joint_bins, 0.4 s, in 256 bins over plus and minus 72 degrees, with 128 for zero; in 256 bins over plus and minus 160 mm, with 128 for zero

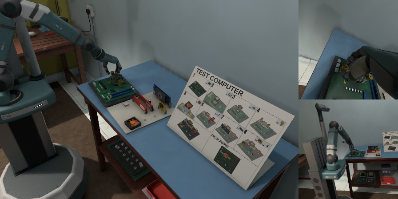R joints -79 18 116 9 14, 140 537 68, -14 5 -99, 37 93 0, 27, tips 14 26 125, 21 68 125, 4 68 125. Torso joints 491. Base. Camera 1206 -12 735, -64 49 -59, 61 79 0

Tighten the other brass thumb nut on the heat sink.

124 128 127 127 75 68 128 129 128 128 128 128 128 127 129 128 128 128 128
